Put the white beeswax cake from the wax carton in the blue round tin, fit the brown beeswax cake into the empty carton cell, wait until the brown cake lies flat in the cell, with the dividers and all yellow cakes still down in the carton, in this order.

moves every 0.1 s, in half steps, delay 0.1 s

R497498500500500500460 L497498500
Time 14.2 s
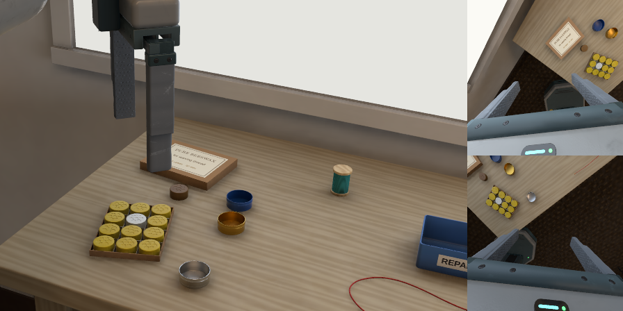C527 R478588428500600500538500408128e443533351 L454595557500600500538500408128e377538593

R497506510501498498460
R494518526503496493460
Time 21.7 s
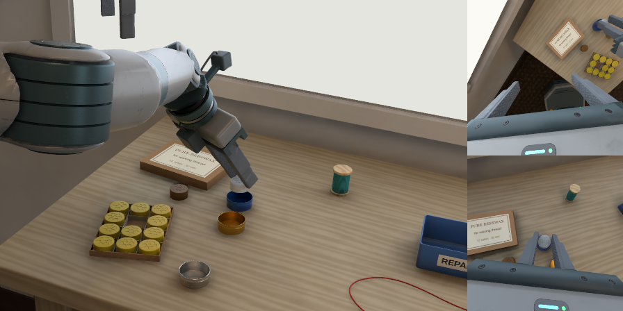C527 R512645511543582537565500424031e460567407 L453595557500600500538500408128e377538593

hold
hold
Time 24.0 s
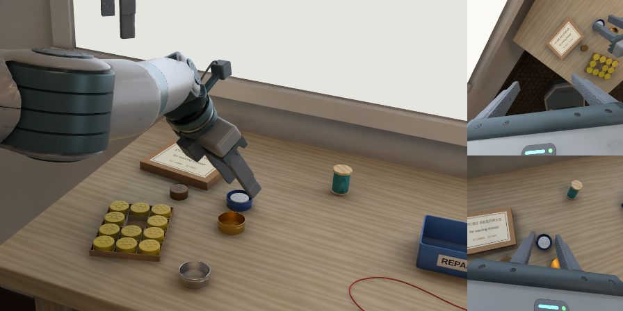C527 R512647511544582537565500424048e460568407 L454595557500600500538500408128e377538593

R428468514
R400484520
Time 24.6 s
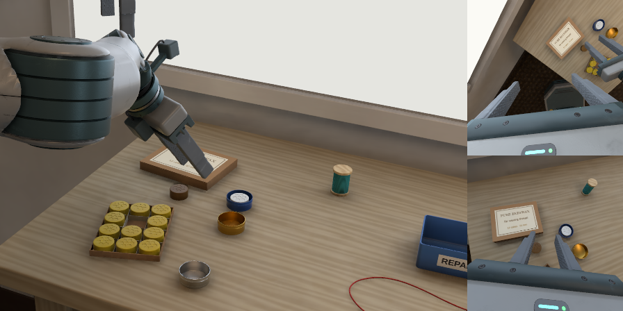C527 R490643516544582537564500424048e460566408 L453595557500600500538500408128e377538593

R476540504
R492534501
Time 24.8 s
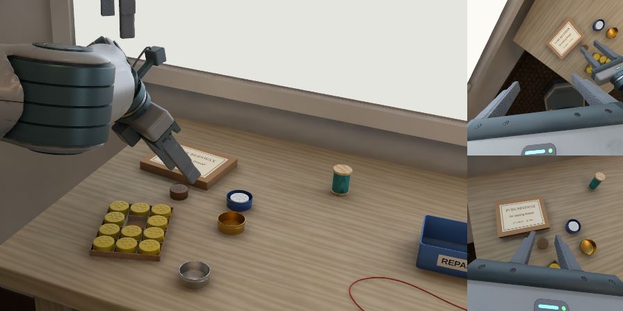C527 R486647517544582537564500424048e460568410 L453595557500600500538500408128e377538593

R497528498
R498520499
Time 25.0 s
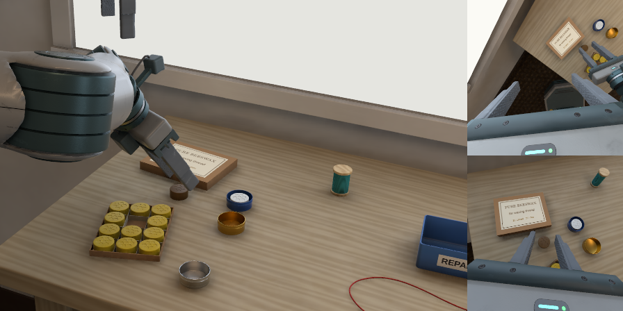C527 R485650517544582537564500424048e459570410 L454595557500600500538500408128e377538593

R498514499
R498508499
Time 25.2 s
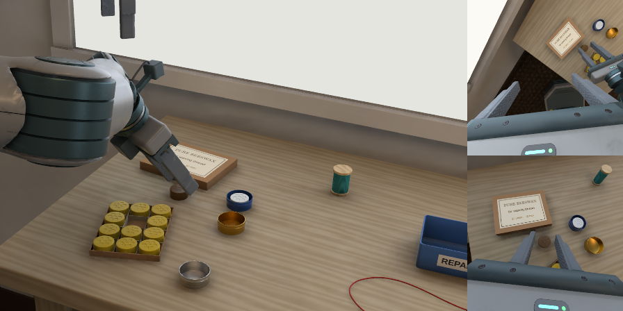C527 R486652517544582537565500424048e459572411 L453595557500600500538500408128e377538593

hold
hold
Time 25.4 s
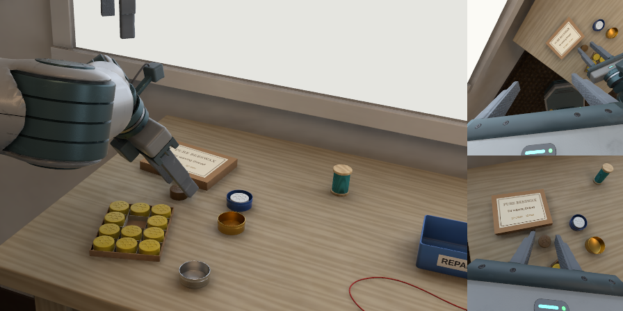C527 R485653517544582537565500424048e459572411 L453595557500600500538500408128e377538593

hold
R498498499500500500497
hold
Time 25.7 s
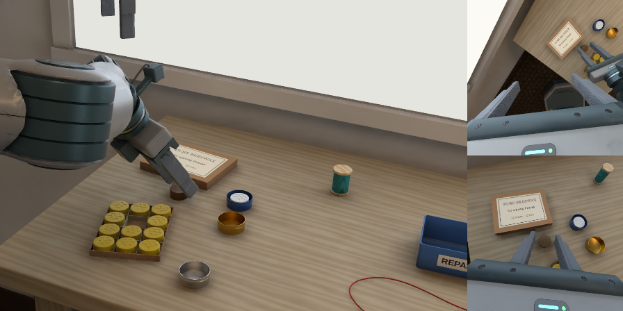C527 R485653517544582537565500424048e459573411 L453595557500600500538500408128e377538593

R498498499500500500497
hold
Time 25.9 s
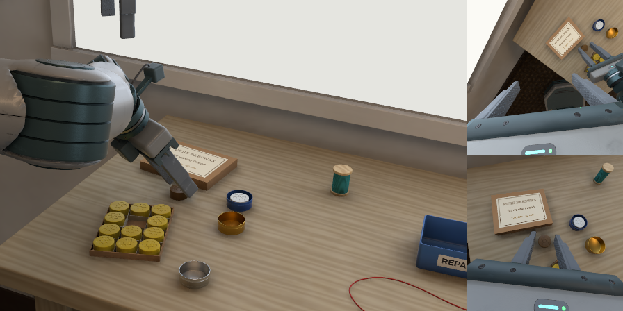C527 R485653517544582537565500424041e459573411 L453595557500600500538500408128e377538593

R498498499500500500497
hold
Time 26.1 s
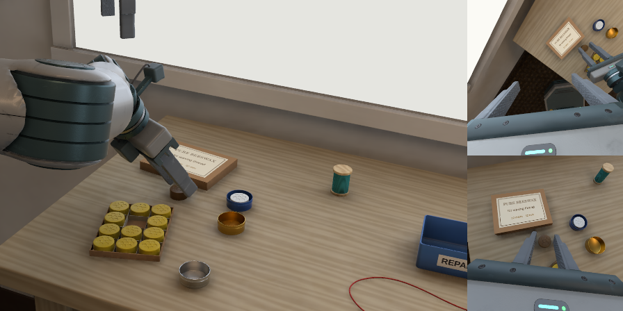C527 R485653517544582537565500424038e459573411 L453595557500600500538500408128e377538593

R498498499501500498497
hold
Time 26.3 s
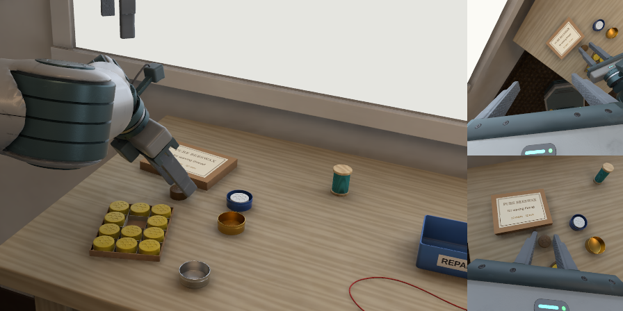C527 R486653517544582537565500424035e459573411 L453595557500600500538500408128e377538593

R497498498500500500497
R500498497
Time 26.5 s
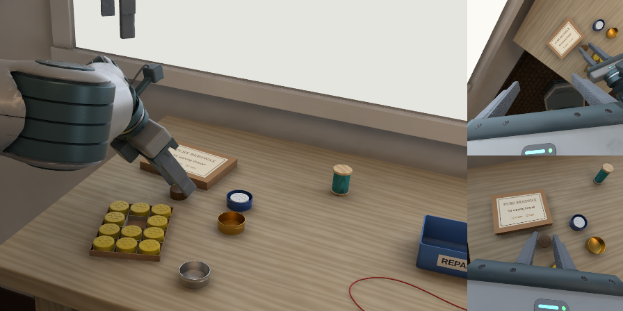C527 R485653517544582537565500424032e459573411 L453595557500600500538500408128e377538593

R500498497500500500497
hold
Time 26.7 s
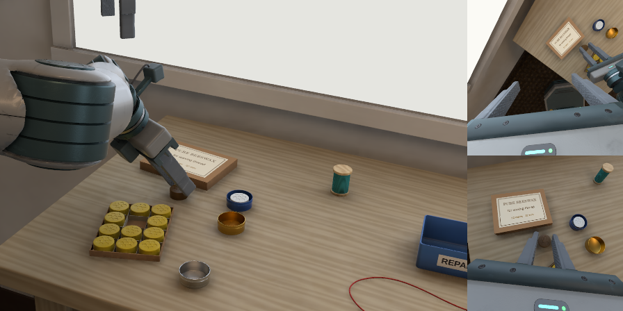C527 R486653517544582537565500424031e459573411 L453595557500600500538500408128e377538593

R498498499500500500497
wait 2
R498492499
